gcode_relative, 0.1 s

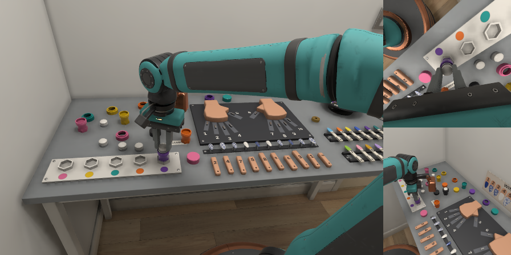R 307 336 69, 0 0 -100, 18 98 0, 24. Camera -226 234 527, 81 3 -59, 8 -100 5

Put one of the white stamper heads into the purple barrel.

G91 G1 X0.2 Y-0.3 Z-0.5 A0.0 B0.0 C0.0 S20.7
